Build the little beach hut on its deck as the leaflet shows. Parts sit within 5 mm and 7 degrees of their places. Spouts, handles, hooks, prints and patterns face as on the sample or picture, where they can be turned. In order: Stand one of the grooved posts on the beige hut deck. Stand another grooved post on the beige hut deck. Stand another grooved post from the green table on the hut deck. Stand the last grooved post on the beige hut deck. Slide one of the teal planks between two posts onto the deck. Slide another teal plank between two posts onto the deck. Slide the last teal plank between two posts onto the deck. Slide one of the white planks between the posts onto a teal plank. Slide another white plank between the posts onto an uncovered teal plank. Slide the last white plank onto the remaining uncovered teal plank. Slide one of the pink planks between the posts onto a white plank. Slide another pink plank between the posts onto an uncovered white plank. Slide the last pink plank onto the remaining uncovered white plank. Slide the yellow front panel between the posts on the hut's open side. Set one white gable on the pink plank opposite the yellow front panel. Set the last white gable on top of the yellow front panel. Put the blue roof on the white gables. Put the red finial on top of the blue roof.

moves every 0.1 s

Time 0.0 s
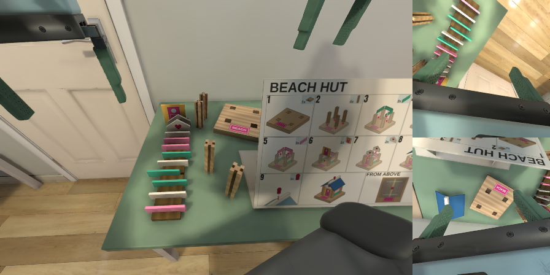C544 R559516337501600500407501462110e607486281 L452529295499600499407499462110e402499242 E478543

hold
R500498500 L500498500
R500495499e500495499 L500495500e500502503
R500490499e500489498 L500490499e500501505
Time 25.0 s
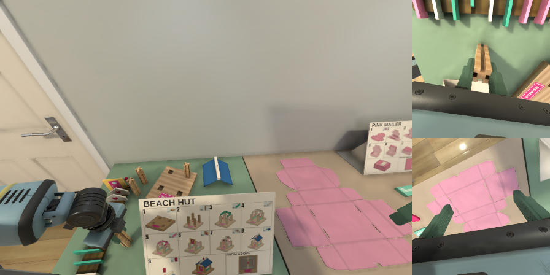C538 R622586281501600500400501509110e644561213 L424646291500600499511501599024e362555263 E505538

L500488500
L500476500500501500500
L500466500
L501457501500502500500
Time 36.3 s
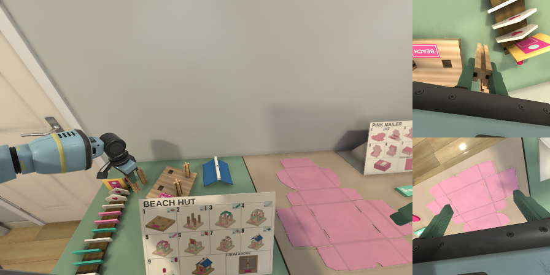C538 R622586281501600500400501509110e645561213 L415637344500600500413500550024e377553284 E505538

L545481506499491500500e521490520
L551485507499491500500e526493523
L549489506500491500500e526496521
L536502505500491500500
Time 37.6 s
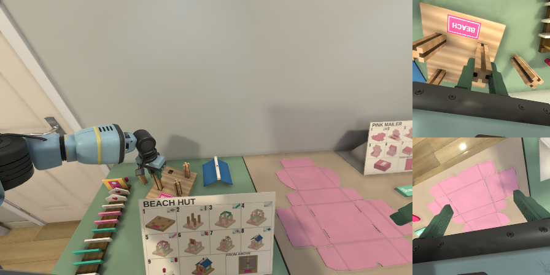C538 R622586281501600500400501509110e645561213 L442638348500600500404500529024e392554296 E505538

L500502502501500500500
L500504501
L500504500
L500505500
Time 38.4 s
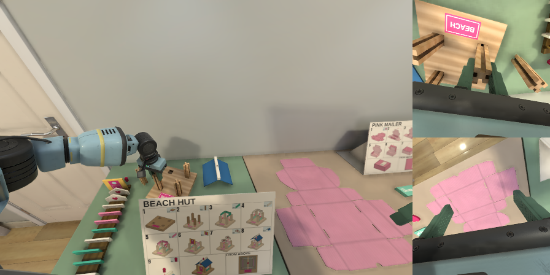C538 R622586281501600500400501509110e644561213 L442641348499600500404499529024e393556297 E505538

L500508500
L500509500
L500509500
L499509500
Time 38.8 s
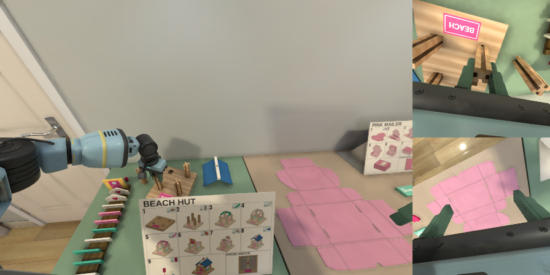C538 R622586281501600500400501509110e644561213 L442643348499600500404499529024e393557297 E505538

L499509500500500500500
L500508500
L500500500
hold
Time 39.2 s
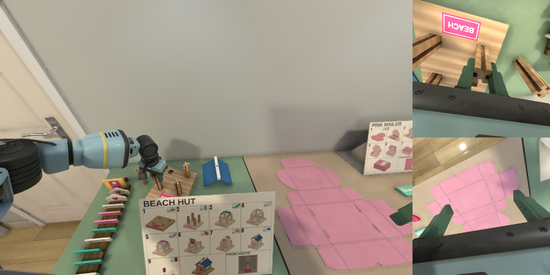C538 R622586281501600500400501509110e644561213 L442644349499600501404499529024e394558297 E505538

hold
hold
hold
hold
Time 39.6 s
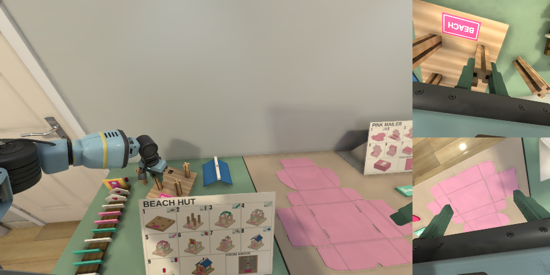C538 R622586281501600500400501509110e644561213 L442644348499600500404499529024e394558297 E505538

L500500500500500500521
L500500499
hold
hold
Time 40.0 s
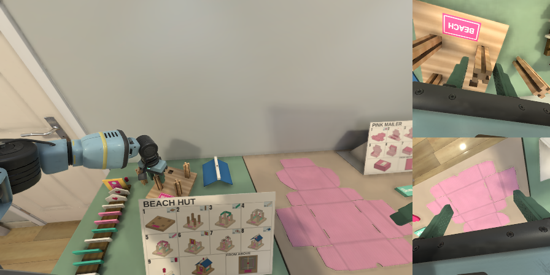C538 R622586281501600500400501509110e644561213 L442644348499600500404499529045e393558297 E505538

hold
L500497500
L500493500
L500483500
L500473500500500500503
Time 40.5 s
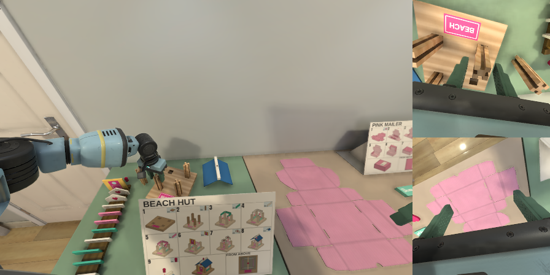C538 R622586281501600500400501509110e644561213 L442641348499600500404499529045e392556296 E505538

L495466502500504500500
L487463506500508500500
L475470511499510500500e489485493
L463484516499510500500e490492493
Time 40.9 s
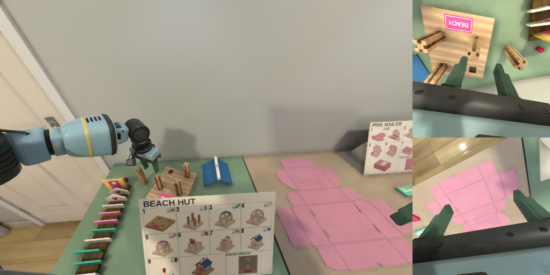C538 R622586281501600500400501509110e644561213 L436626351499600500408499538048e388549294 E505538

L456493519500510500500e490498492
L455495520500510499500e492500494
L465505515500510500500
L480520508500509501500
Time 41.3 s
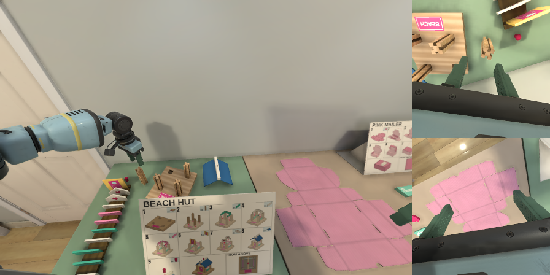C538 R622586281501600500400501509110e645561213 L418625359500600500415500552048e385549292 E505538

L492523504500507500500
L498518501
L500510500
hold
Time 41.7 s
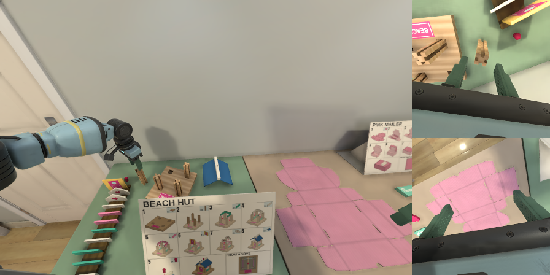C538 R622586281501600500400501509110e644561213 L416632359500600499418501557048e386554292 E505538

hold
hold
L500503501500501500500
L501508501
L501515501500501501500
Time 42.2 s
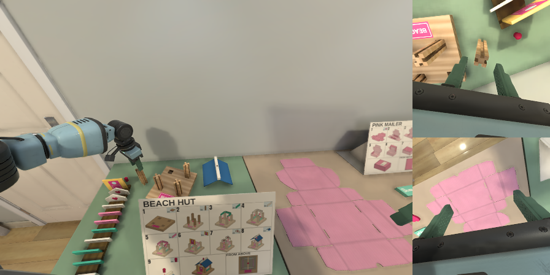C538 R622586281501600500400501509110e644561213 L416634360500600500418501558048e387555293 E505538

L500519501
L500521500
L500520500
L500516500
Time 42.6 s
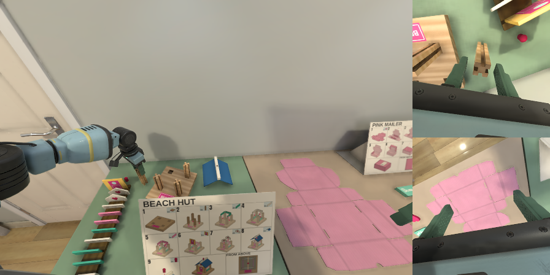C538 R622586281501600500400501509110e644561213 L416643360499600499419500558048e389559294 E505538

L500510500
L500505500
hold
hold
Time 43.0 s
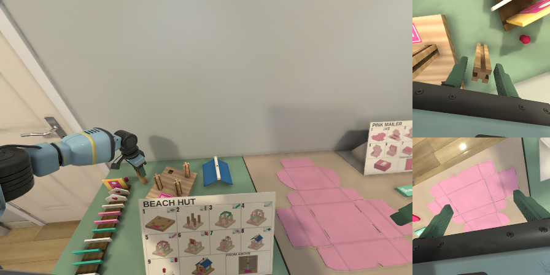C538 R622586281501600500400501509110e644561213 L416646360499600500419500558048e390561294 E505538

L500500500500500500460
L500500500500500500460
L500500500500500500460
L500500500500500500472
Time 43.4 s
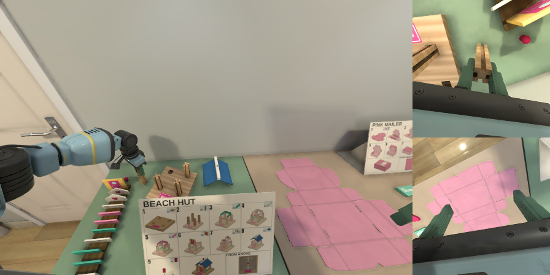C538 R622586281501600500400501509110e644561213 L416646360499600500419500558024e390561294 E505538

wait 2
L500495500
L501489500500499500500e498491499
L504479501500496500500e498486500
L509473503500494500500e500485502
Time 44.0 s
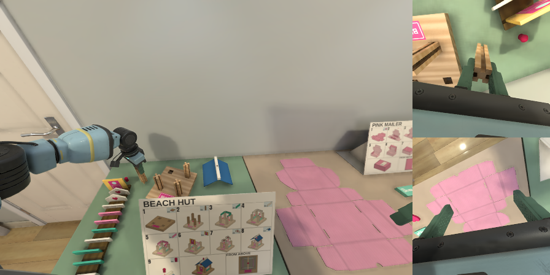C538 R622586281501600500400501509110e645561213 L417641360500600500417500556024e389557294 E505538

L523476509500493500500
L538482516500492500500
L545486519500491500500
L546488519500491500500
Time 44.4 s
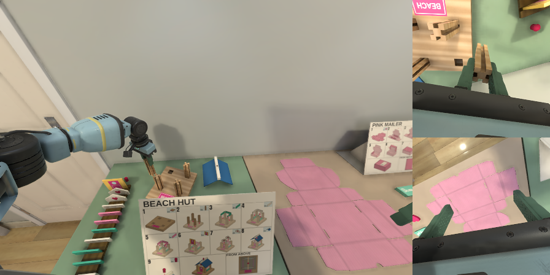C538 R622586281501600500400501509110e644560213 L431632366499600500411500546024e398555300 E505538

L545489518500491500500
L542493517500491500500e542499515
L529507512500492500500
L514521506501493500500
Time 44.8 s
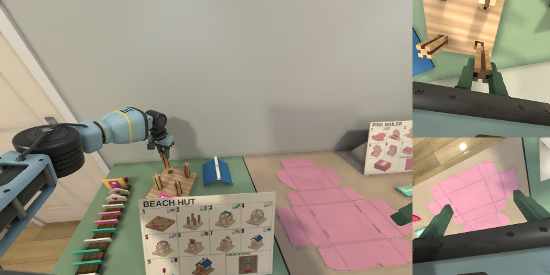C538 R622586281501600500400501509110e644560213 L448630373499600499406499533024e415556306 E505538

L504523502
L500515501
L500506500500499500500
L500502500
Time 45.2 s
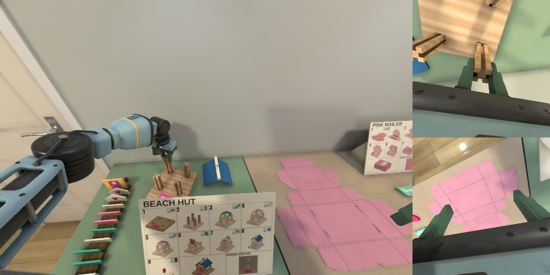C538 R622586281501600500400501509110e645560213 L449637373499600500404499530024e418560306 E505538

L500500500
hold
hold
L500500500
L500502501
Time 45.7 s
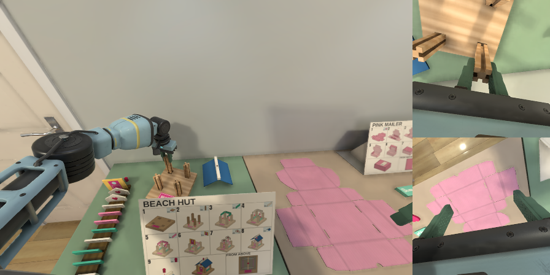C538 R622586281501600500400501509110e644561213 L449637373499600500404499529024e418560306 E505538

L500504501
L500505500
L500505500
L500506500
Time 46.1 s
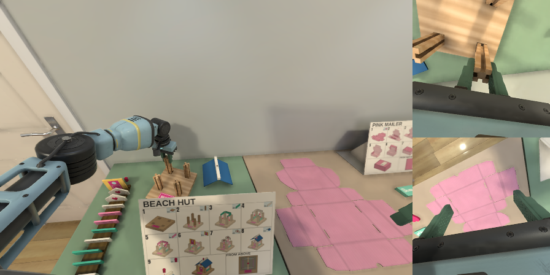C538 R622586281501600500400501509110e644561213 L449639374499600500404499529024e419561306 E505538

L501506500
L500505500
L500507500
L500509500
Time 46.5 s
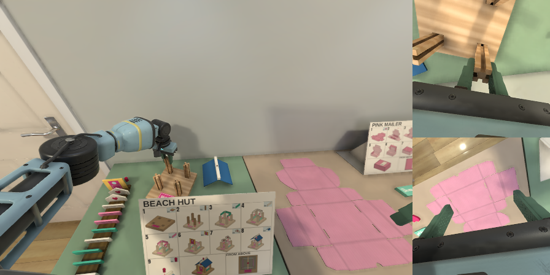C538 R622586281501600500400501509110e644561213 L449641374499600500404499529024e420563307 E505538

L500510499
L500501501
L499499500
hold
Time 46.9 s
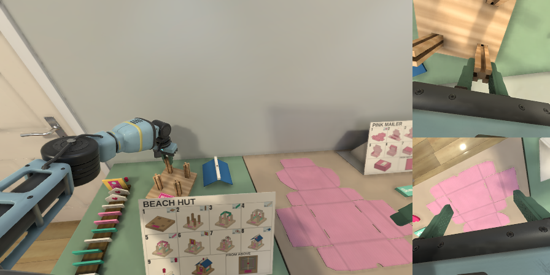C538 R622586281501600500400501509110e644560213 L449642374499600500404499529024e420563306 E505538

hold
hold
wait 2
L500500500
L500502500
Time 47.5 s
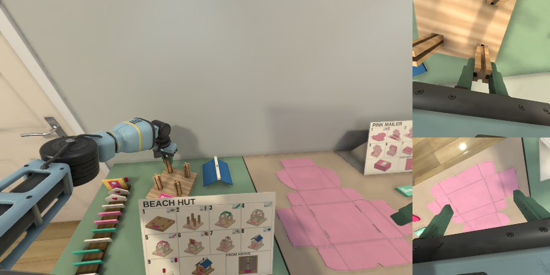C538 R622586281501600500400501509110e644560213 L449642374500600500404500529024e420563306 E505538

L500505499
L500507499
L500509500
L499511500
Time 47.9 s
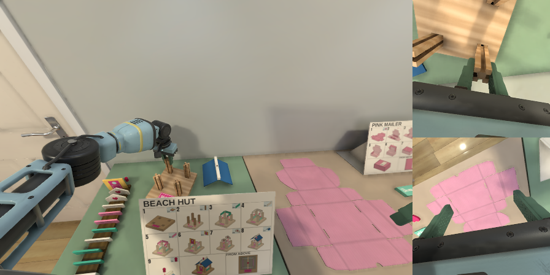C538 R622586281501600500400501509110e644561213 L449642374499600500404499529024e421564307 E505538

L499512499
L500512499
L500512499
L500512500
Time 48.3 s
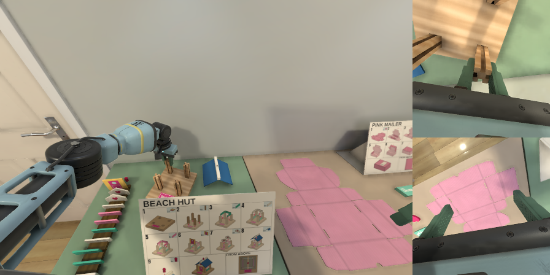C538 R622586281501600500400501509110e644561213 L449644374499600500404499529025e421565307 E505538

L499513499
L499514499
L500513499
hold
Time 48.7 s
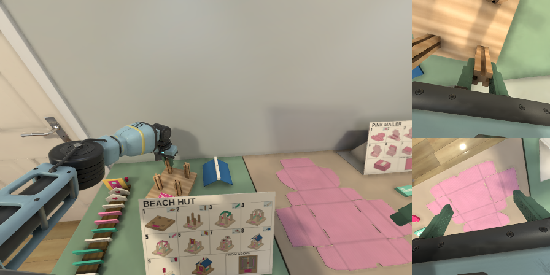C538 R622586281501600500400501509110e644561213 L449646374500600500404500529025e422566307 E505538

hold
L500504499499501500521
L500499499
L500493499
L500486499
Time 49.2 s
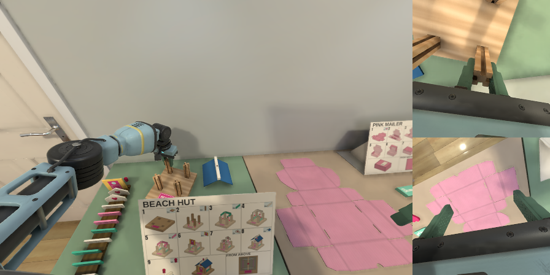C538 R622586281501600500400501509110e644560212 L449646373500600500405500530024e421566306 E505538

L501472500
L499466498500501500482
L495465491500507500500e476474497
L490470482500513500500
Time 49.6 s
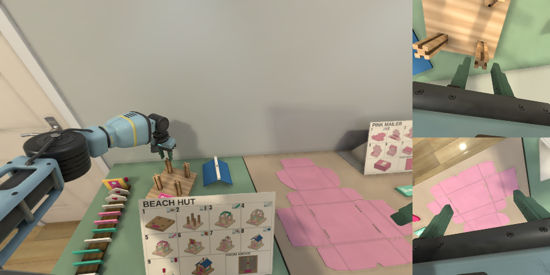C538 R622586281501600500400501509110e644561213 L448632372500600500406499534030e414557306 E505538

L483485469500515500500
L477502458499514500500
L474508454499514500500
L475508454499514500500e456495474
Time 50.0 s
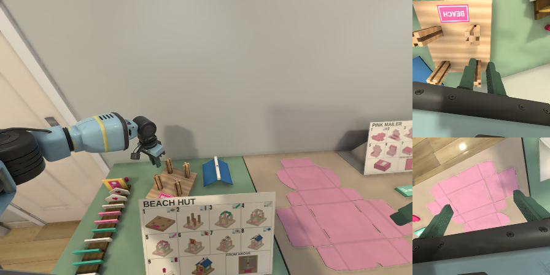C538 R622586281501600500400501509110e644561213 L439629356499600500416499554020e393553297 E505538

L476509454499514500500e461495473
L475509454500514500500e462498470
L474509454500514500500e465500468
L474509454499514500500e468501467
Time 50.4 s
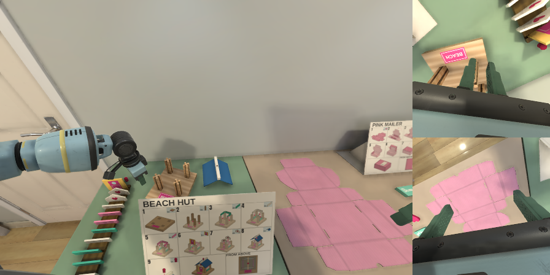C538 R622586281501600500400501509110e644561213 L428633335499600501429499571020e376551284 E505538

L475508455499514500500e470501465
L475509454499514500500e472501463
L475508454500513500500
L475508454500513500500
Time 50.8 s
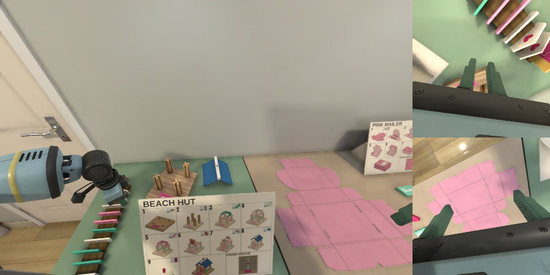C538 R622586281501600500400501509110e644561213 L417636315500600501446499584020e364552267 E505538

L475509454499514500500
L474509454499514501500
L475508455500514501500
L475508454500514500500
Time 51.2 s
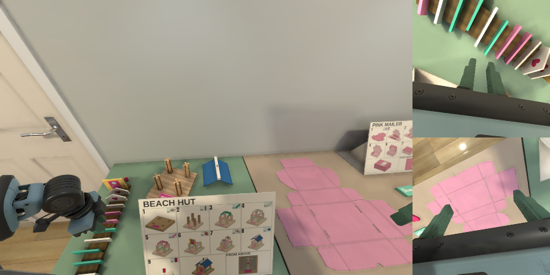C538 R622586281501600500400501509110e644561213 L406640295499600501465499594020e355553246 E505538

L474509453499514500500
L476511456499514500500
L483519470500513500500
L490527484500511500500
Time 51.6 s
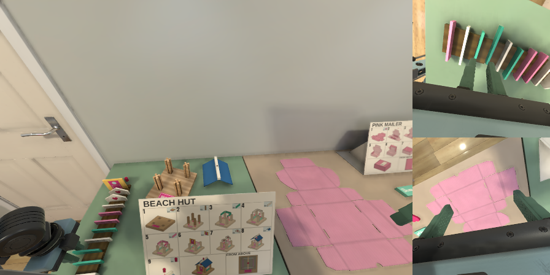C538 R622586281501600500400501509110e644561213 L396645278500600501486499599020e353552226 E505538

L496524494499507500500
L499516499500504500500
L500508500
hold
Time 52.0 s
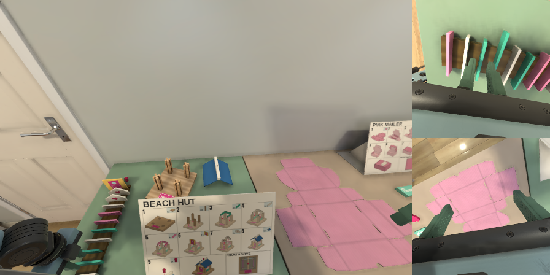C538 R622586281501600500400501509110e644560213 L395653276500600500493500600020e353552229 E505538

hold
hold
L500504501
L500509501499499500500
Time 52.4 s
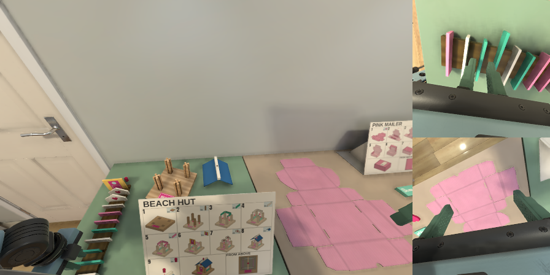C538 R622586281501600500400501509110e644560213 L395654276500600500493500600020e353553230 E505538

L501515501
L500518501
L500515500
L500511499
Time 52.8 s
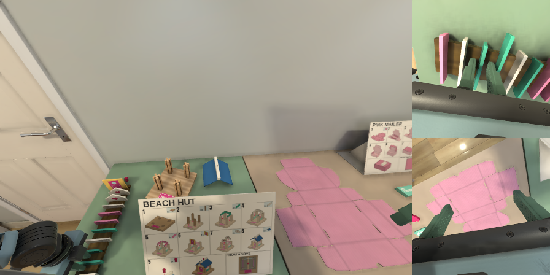C538 R622586281501600500400501509110e644560213 L395660276500600499492501600020e353554236 E505538

L500506500
hold
hold
L501499500500500500480
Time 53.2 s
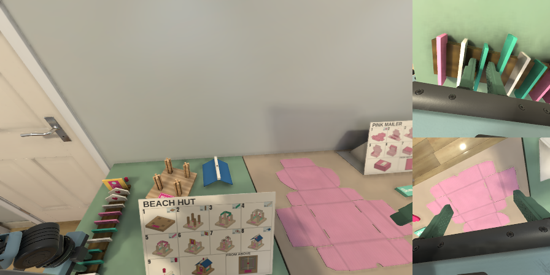C538 R622586281501600500400501509110e644561213 L395662276500600499492501600020e354555237 E505538

hold
L500500500
hold
hold
hold
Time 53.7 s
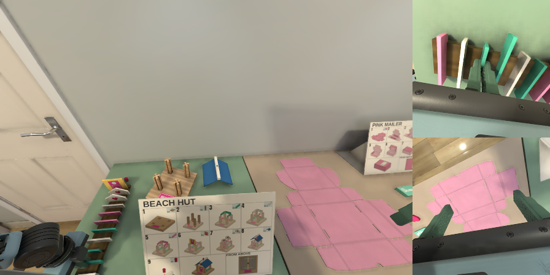C538 R622586281501600500400501509110e644561213 L395662276500600499492501600005e354555237 E505538

L500495500
L500488500
L500476500500496500500
L501465501500492500500
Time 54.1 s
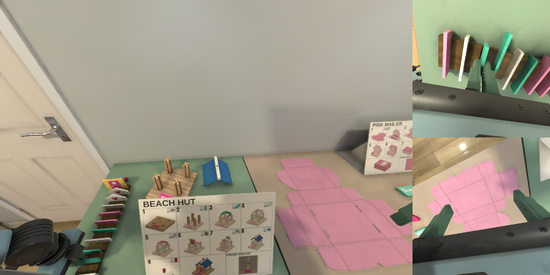C538 R622586281501600500400501509110e644561213 L395654276500600500488500599005e353553233 E505538

L502457503499489500500
L506454508499486500500
L515462521500485500500
L523474533500485500500
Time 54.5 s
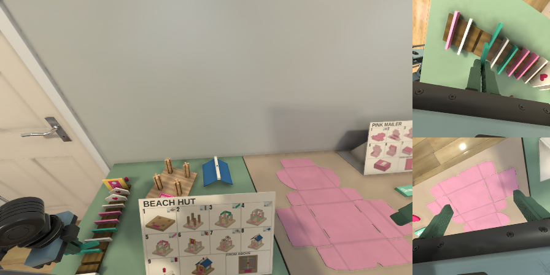C538 R622586281501600500400501509110e644561213 L400637283500600500468500595005e353551228 E505538

L528485541500486500500
L530492544500487500500
L531494543500487499500
L531493543500487499500
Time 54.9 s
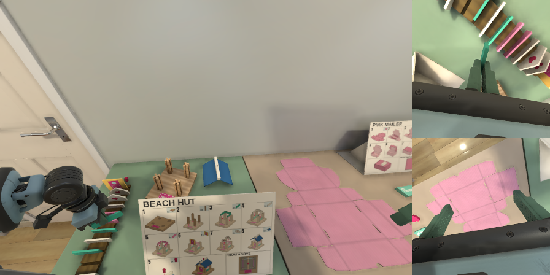C538 R622586281501600500400501509110e644560213 L413632301501600499449501586005e356553250 E505538

L530493543500487500500e520500550
L531493543501487500500e523498548
L532493542501487500500
L534493539500487500500
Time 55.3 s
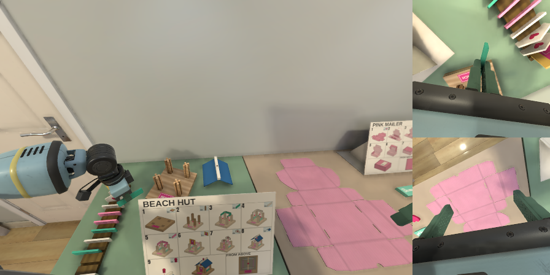C538 R622586281501600500400501509110e644560213 L427629320500600499433501574005e366553271 E505538

L536492537500487500500
L538492535501487500500
L540492533501487500500
L542491531500487500500e538497532
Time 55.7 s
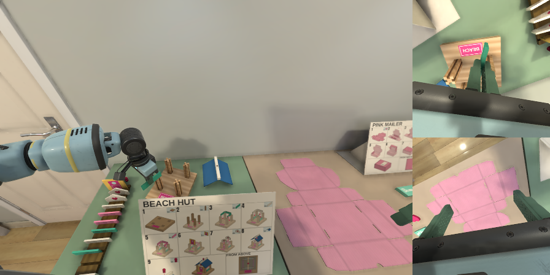C538 R622586281501600500400501509110e644560213 L444626335500600499419500559005e381554288 E505538

L544491529500487499500e540496530
L545491528501487499500
L545492526501487500500
L542493525501487500500
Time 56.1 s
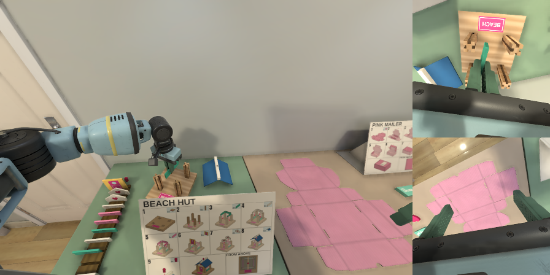C538 R622586281501600500400501509110e644560213 L463622347500600500409500542005e400554301 E505538

L530508518500488500500
L516523509500489500500
L506524504501493500500
L501515501501497499500
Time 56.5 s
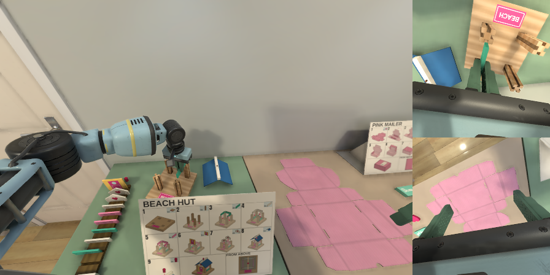C538 R622586281501600500400501509110e645560213 L470630351500600500404500529005e410558304 E505538

L499507500
L500502500500500500500
hold
hold
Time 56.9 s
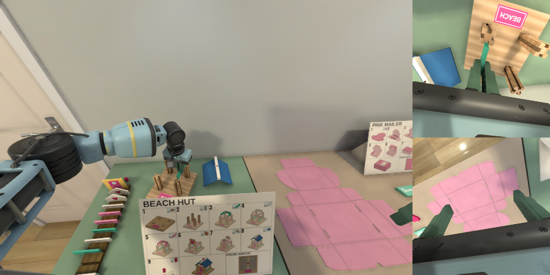C538 R622586281501600500400501509110e644561213 L470631351501600500404500529005e410559304 E505538

L499500500
L499501500
L499502500499500501500
L499503500e503497502
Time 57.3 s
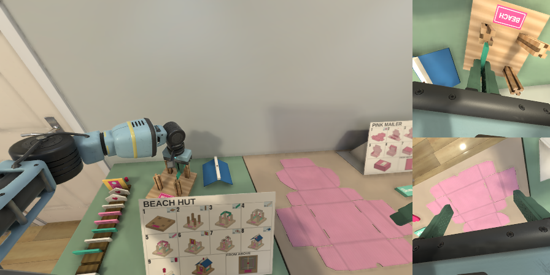C538 R622586281501600500400501509110e645561213 L470632351500600499404500529005e411559304 E505538

L500503500
L500504500
L500505500
L500506500
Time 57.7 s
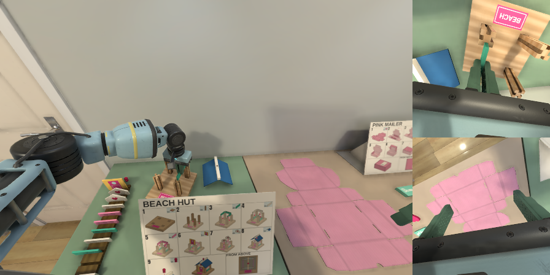C538 R622586281501600500400501509110e644560213 L470633351500600499404500529005e411559305 E505538

L500504500
hold
hold
L500501500
L500504500
